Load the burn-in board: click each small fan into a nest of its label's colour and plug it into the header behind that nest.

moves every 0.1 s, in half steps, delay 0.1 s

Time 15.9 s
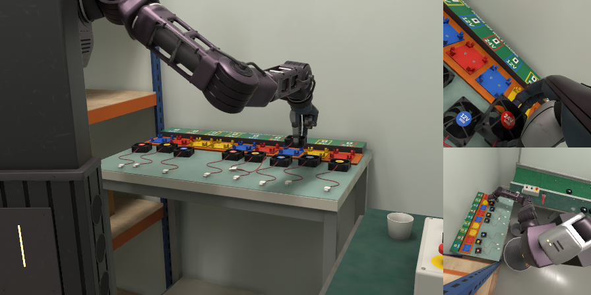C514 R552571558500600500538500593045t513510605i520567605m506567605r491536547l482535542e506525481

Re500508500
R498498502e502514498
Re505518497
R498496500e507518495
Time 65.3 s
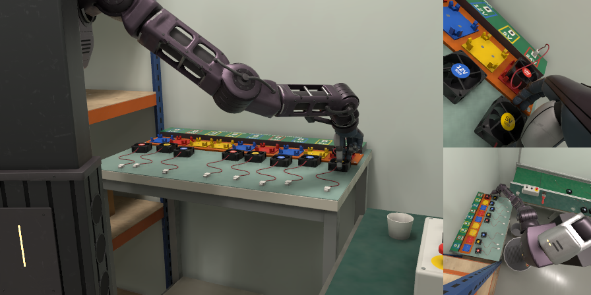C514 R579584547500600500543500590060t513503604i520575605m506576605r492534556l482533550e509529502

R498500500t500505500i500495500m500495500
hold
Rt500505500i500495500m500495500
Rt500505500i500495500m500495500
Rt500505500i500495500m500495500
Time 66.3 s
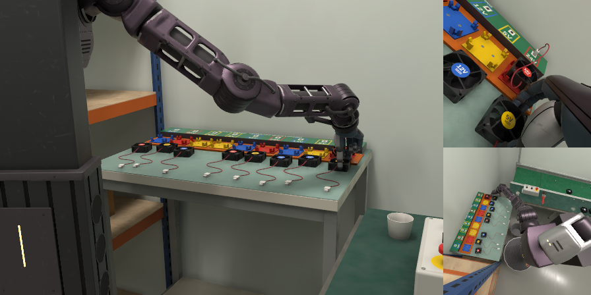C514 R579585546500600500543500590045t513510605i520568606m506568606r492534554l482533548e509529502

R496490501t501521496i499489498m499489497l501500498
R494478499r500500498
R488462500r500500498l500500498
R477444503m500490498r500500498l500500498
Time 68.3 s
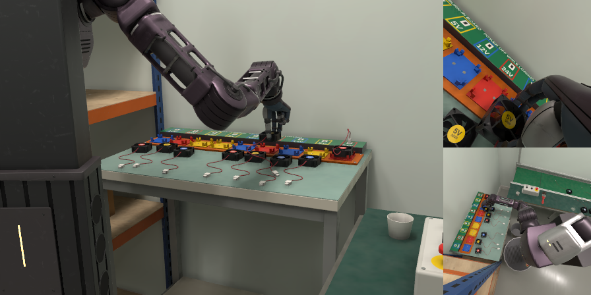C514 R541571574500600500542500591045t512510604i520567605m505567605r491535547l482535543e503534493

R609500496
R606502501
R593510506
R571524512
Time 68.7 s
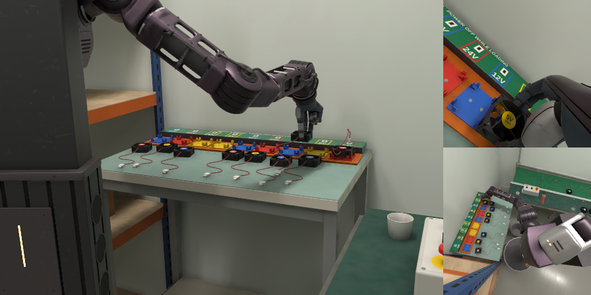C514 R562572574500600500542500591045t512510604i520567605m505567605r491535547l482535543e511527501

R544534513
R517532507
R501522504
R496510501
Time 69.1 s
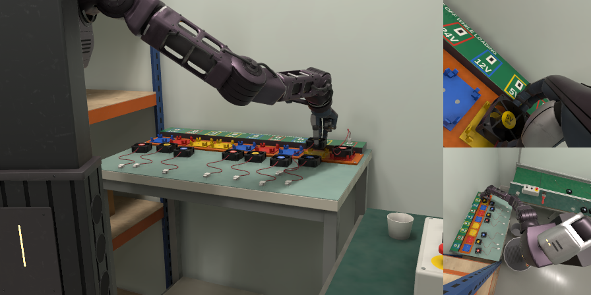C514 R569578576500600500542500591045t512510604i520567605m505567605r491535547l482535543e512526509

hold
hold
hold
hold
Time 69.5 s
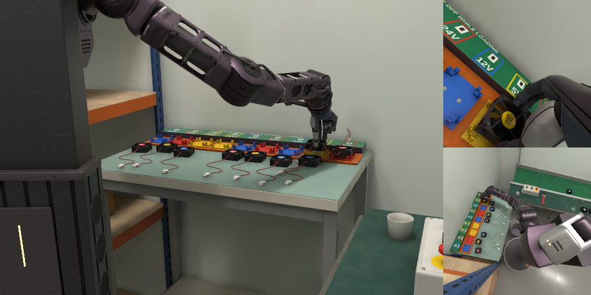C514 R568578576501600500542500591045t512510604i520567605m505567605r491535547l482535543e511526509

R498500498t502526495i499487499m500488497
R498502498t504540487i499480496m499481494
R498506498t505546482i498476494m499477492
R498508500t505547480i498475493m499475491r500501500
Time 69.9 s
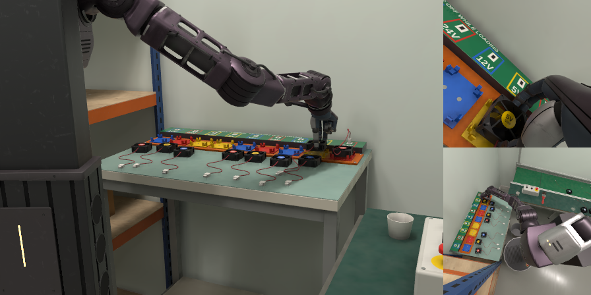C514 R569579575501600500542500591044t513511604i520567605m505567605r491535547l482535543e511526509

R498510500i498474493
R498512502
R498516502
R498522502
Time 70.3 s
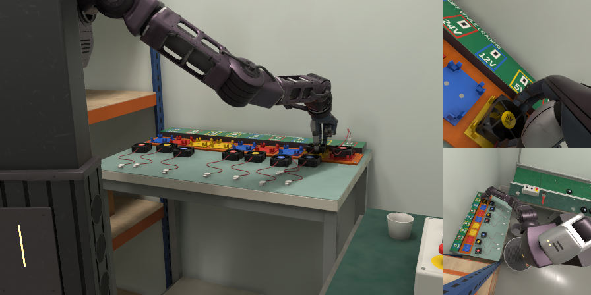C514 R569581575501600500543499591043t512510604i520566605m505566605r491536547l482535543e511527510

R498530500
R498536500
R498536500
hold
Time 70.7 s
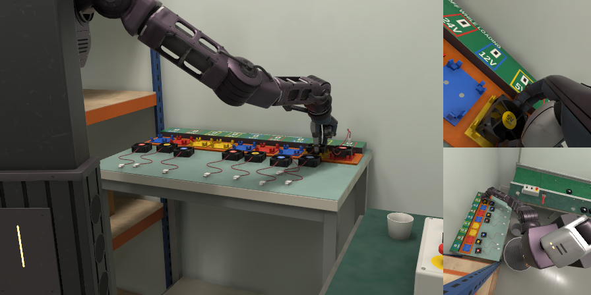C514 R569582575501600501543498590043t512510604i520565605m505565604r491536547l482535543e511527512

hold
R498532500
R496522499
R496510499
R496502499
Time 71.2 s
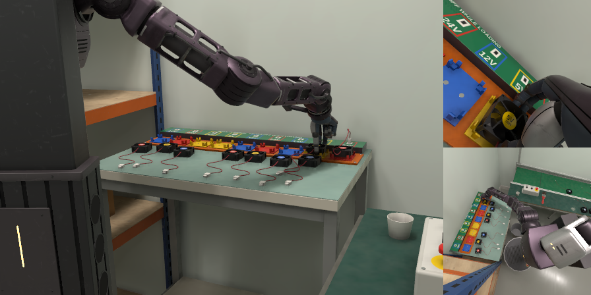C514 R569582575501600501543499590043t512509604i520565605m505565604r491536547l482535543e511527511

R496496499
R496496499
hold
hold
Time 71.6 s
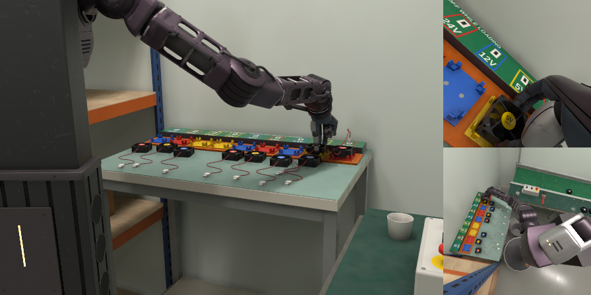C514 R569581575500600500543500591043t512510604i520565605m505566605r491536547l482535543e511527510

hold
hold
R496496499
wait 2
Rt503538489i498481496m499482494
Rt501514499i499493500m500493499
Rt500499500i500501500m500501500
Rt500497500i500503500m500503500
R498496498t500496499i500505499m500504499
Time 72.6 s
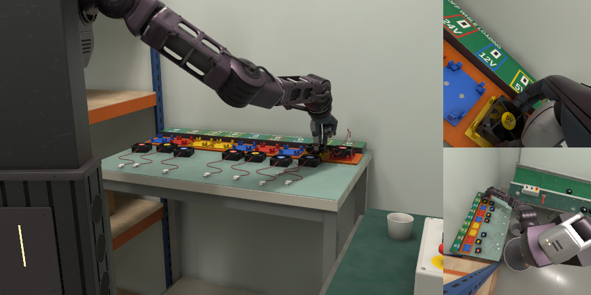C514 R569581575500600500543500591047t512508604i520568605m505568605r491536547l482535543e511527510

R498492500t501488499i500513500m500513500r500498502l500500502
R498482500t501492500i500510500m500510500r500499502l500499503
R496474499t500497500i500503500m500504500r500498505l500500504
R496466499t500502501r500500504l500499504
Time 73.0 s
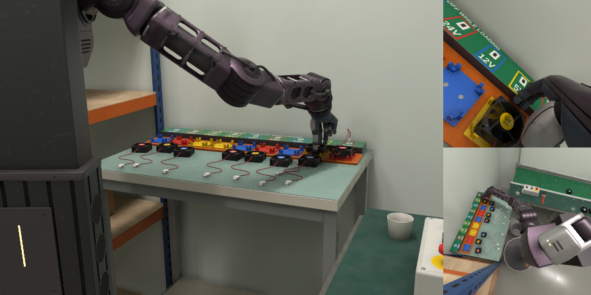C514 R569579575501600500543499591068t513499604i520579605m505579605r491535549l482534545e512526508

R498464500r500500502
R498468500t500502500r500500502
R498478500l501500501
Rt500501500r500500502
